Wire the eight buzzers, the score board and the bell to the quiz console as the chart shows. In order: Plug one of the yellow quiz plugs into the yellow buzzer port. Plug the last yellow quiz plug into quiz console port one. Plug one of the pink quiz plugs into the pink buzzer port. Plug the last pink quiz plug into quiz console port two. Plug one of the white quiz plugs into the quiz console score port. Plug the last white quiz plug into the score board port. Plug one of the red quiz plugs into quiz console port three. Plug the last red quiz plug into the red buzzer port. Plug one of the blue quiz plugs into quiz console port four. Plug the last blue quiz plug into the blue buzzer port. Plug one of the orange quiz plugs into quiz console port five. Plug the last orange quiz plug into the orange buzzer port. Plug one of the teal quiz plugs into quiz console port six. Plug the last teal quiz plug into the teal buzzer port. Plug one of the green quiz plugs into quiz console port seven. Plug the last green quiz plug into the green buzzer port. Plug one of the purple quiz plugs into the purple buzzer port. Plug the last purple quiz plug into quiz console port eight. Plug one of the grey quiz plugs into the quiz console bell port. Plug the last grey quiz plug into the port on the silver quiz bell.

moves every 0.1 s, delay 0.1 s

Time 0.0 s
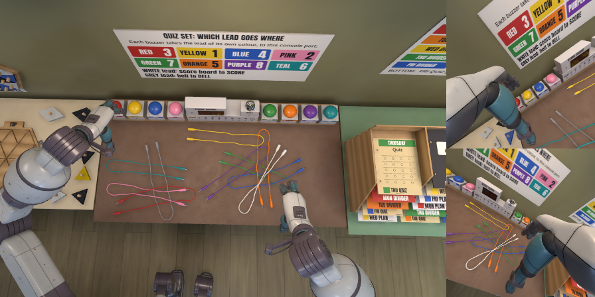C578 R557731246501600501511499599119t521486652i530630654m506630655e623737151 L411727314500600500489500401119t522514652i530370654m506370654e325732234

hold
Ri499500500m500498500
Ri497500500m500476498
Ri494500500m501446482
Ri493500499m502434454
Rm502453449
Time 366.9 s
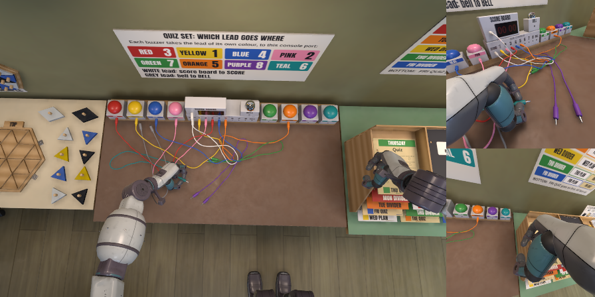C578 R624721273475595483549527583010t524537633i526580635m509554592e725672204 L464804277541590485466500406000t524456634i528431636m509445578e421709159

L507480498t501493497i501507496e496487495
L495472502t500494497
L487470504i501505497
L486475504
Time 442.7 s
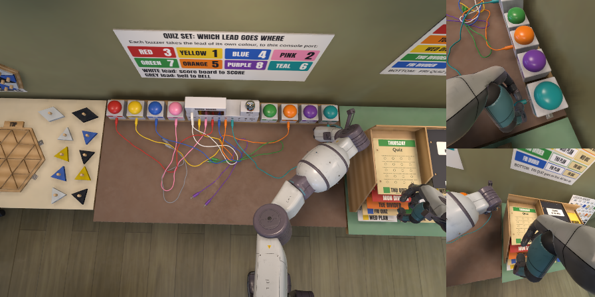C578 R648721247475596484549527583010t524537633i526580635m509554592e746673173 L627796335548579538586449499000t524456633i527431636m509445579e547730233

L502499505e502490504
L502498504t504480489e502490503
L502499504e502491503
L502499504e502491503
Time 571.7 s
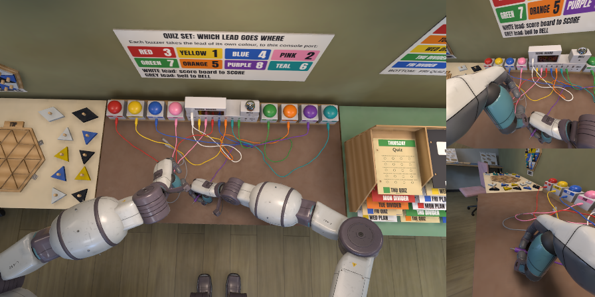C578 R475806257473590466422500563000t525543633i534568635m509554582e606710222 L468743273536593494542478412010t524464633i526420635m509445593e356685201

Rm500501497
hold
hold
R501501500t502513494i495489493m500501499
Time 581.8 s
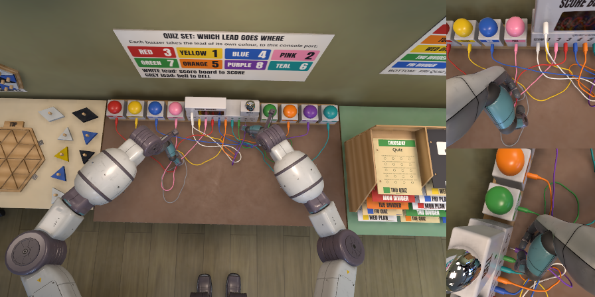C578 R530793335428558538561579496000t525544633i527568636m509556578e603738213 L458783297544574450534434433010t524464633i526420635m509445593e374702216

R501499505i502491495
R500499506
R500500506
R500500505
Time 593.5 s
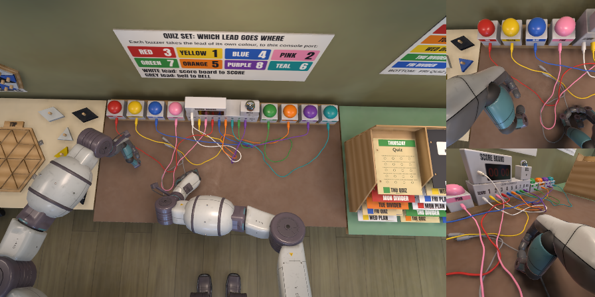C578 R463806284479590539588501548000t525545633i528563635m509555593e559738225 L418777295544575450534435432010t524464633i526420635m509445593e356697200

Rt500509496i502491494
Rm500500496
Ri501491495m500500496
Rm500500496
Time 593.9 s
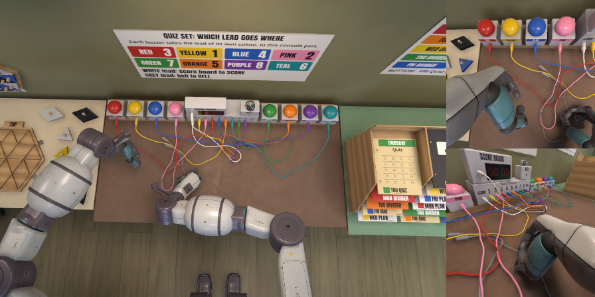C578 R464807284479590539588501548000t526546632i529563635m509554587e559739225 L418777295544575450534435432010t524464633i526420635m509445593e356697200

Rm500500496
Rm500500496
Rm500500496
Rm500500496
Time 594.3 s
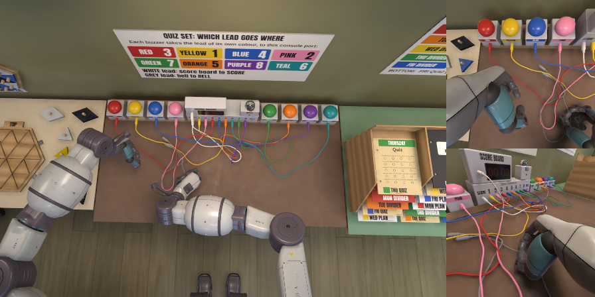C578 R464807284479590539588501548000t526546633i529563635m509554582e559739225 L418777295544575450534435432010t524464633i526420635m509445593e356697200

R502500501m500501497
R503494501
R507490501500499500500t499509496m500502499
R513488499500497500500t499508497i500492495
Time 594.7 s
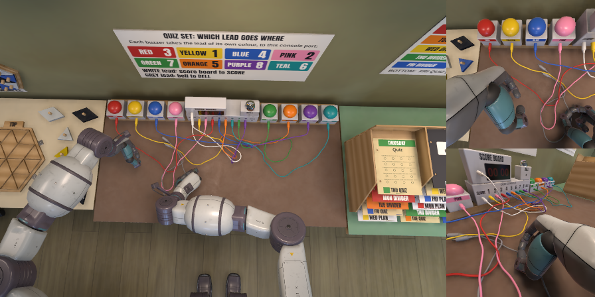C578 R465805284479590538588500548000t526546633i529563635m509555579e561738225 L418777295544574450534434433010t524464633i526420635m509445593e356697200

R519491497500497500500t499505498i500495497
R520493497500497500500e524492501
R515496498500497500500
hold
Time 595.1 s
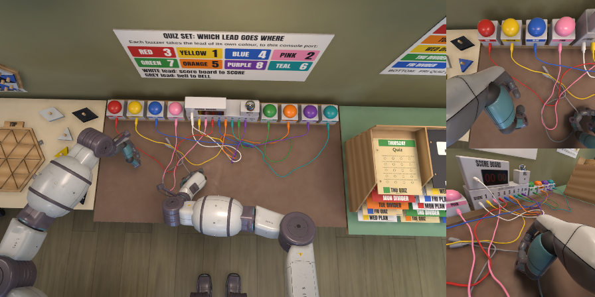C578 R472801283477590538586500551000t525546633i529563636m509556579e570735226 L418777295544575450534435432010t524464633i526420635m509445593e356697200

R501500500
hold
hold
hold
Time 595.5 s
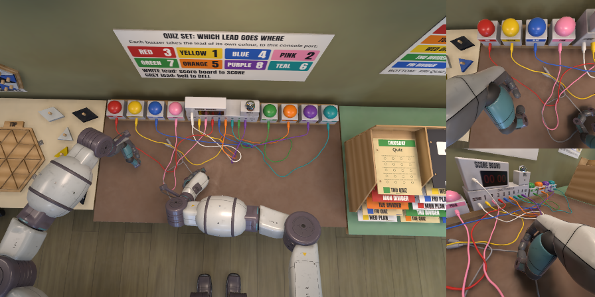C578 R472801283477590538585500552000t525546633i529563636m509556579e570735226 L418777295544574450534435433010t524464633i526420635m509445593e356697200

hold
R501501499
hold
hold
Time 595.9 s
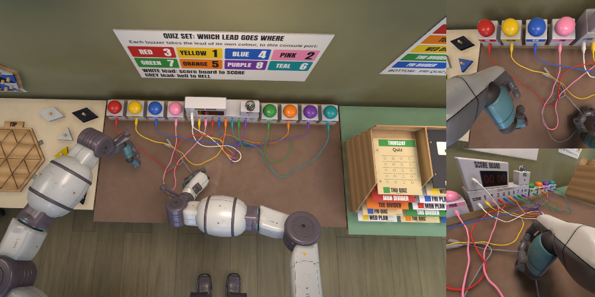C578 R473801283477590538585500552000t525546633i529563636m509556579e570735225 L418777295544574450534435433010t524464633i526420635m509445593e356697200

hold
R510500498500498500500
R521500495499496500500
R531500493499494500500e537492495
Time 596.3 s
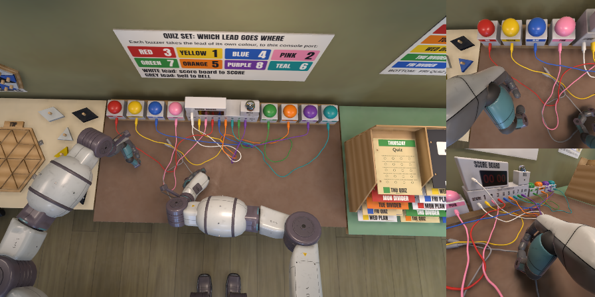C578 R475801282477590537584500554000t525546633i529563636m509556579e575735225 L418778295544574450534434433010t524464633i526420635m509445593e356697200

R533500492500493500500e541490493
R534500492500492500500e543489491
R533501491499492500500e543491489
R533500491499492500500e542490488
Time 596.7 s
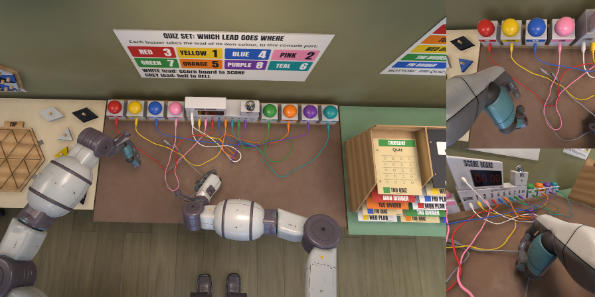C578 R489801279473590534578500563000t525546633i529563636m509556579e592731222 L418777295544574450534435433010t524464633i526420635m509445593e356697200

R534500491500493500500t500506498i501494496e541490486
R534499491500493500500t499505498e540489485
R533500490500493500500i500495497e539489483
R533500489499494501500e538489482
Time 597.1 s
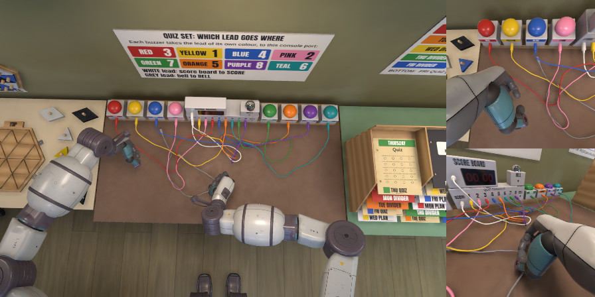C578 R501801275470590532572500570000t526546634i529563636m509556579e608726216 L418777295544574450534435433010t524464633i526420635m509445593e356697200

R533500489499494501500e537488481
R533501488499494500500e537489479
R533500488500494500500e535489478
R533500489500494500500e535488477
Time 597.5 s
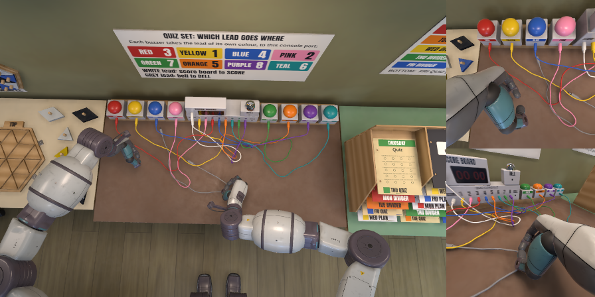C578 R516801270467590528565500576000t525546634i528563636m509556579e623722208 L418777295544574450534435433010t524464633i526420635m509445593e356697200

R532501489500494500500i501494496e533488476
R528500490500495500500e529489477
R523499492500496501500e523490481
R513501495i501495497
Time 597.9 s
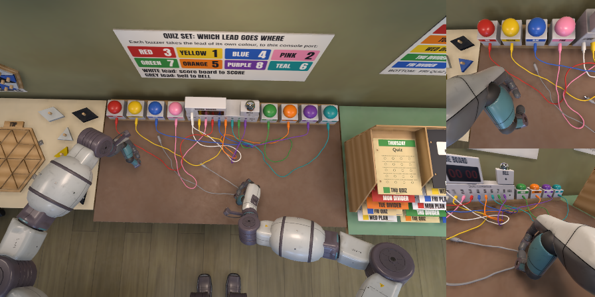C578 R527801266465590526559500581000t525546634i528563636m509556579e634717199 L418777295544575450534435432010t524464633i526420635m509445593e356697200

hold
R499499500
R500500500
hold
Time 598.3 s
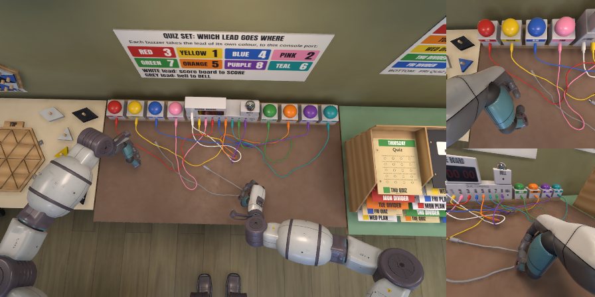C578 R528801266464590526559500581000t525546634i528563636m509556579e636717198 L418777295544574450534435433010t524464633i526420635m509445593e356697200

R506499500
R515495500500502500500
R524492500500504500500
R529491500500505500500e516489485
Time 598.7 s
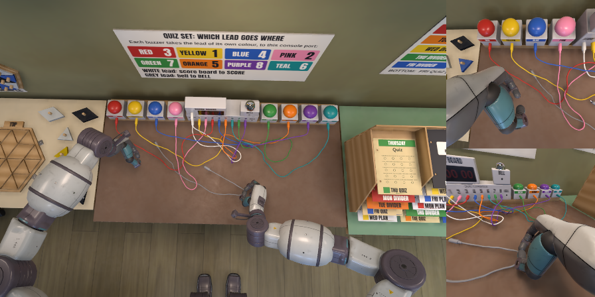C578 R532800266465590526560500580000t525546634i528563636m509556579e639716195 L418778295544574450534434433010t524464633i526420635m509445593e356697200

R531491500500505499500e516488485
R532490500500506499500e517488484
R532490499499506500500e517489482
R531488499500506500500e517488482
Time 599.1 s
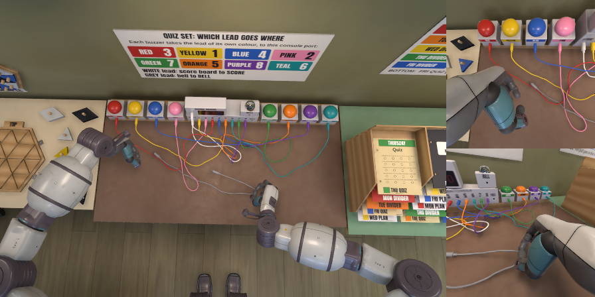C578 R546796266468590529567500574000t525546634i528563636m509556579e646711188 L418778295544574450534434433010t524464633i526420635m509445593e356697200

R531487499500505500500e516488481
R530488497500505499500e515489481
R530486497500506500500e515488480
R529485496500506500500e514488480
